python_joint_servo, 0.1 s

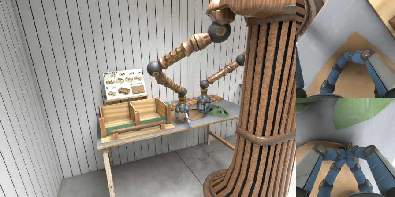R joints 21 62 -120 92 58 -64 -48, 519 14 38, 0 0 -100, -70 72 0, 2, tips 0 -12 173, 11 0 172, 1 9 172, -9 -2 171. L joints 59 67 -136 105 49 -57 -23, 471 272 15, 0 0 -100, 2 100 0, 0, tips 0 7 175, 140 0 163, 0 -6 174, -139 0 163. Torso joints 529. Base. Camera -762 952 683, 92 -27 -30, -30 -95 -7
right.servo_j([0.369, 1.088, -2.099, 1.605, 1.007, -1.125, -0.840])
right.gripper.move(0.002)
right.move_thumb(0.000, -0.012, 0.173)
right.move_index(0.011, 0.000, 0.172)
right.move_middle(0.001, 0.009, 0.172)
right.move_ring(-0.009, -0.002, 0.171)
left.servo_j([1.022, 1.171, -2.369, 1.828, 0.862, -1.003, -0.401])
left.gripper.move(0.000)
left.move_thumb(0.000, 0.007, 0.175)
left.move_index(0.140, 0.000, 0.163)
left.move_middle(0.000, -0.006, 0.174)
left.move_ring(-0.139, 0.000, 0.163)
torso.move(0.529)
base.move(0.000, 0.000, 0.000)

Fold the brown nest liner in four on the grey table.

right.gripper.move(0.000)
right.move_thumb(0.000, 0.006, 0.160)
right.move_index(-0.017, 0.000, 0.151)
right.move_middle(0.000, -0.018, 0.150)
right.move_ring(0.017, 0.000, 0.151)
left.servo_j([1.022, 1.169, -2.370, 1.827, 0.860, -1.002, -0.401])
left.move_thumb(0.000, -0.004, 0.169)
left.move_middle(0.000, 0.010, 0.163)
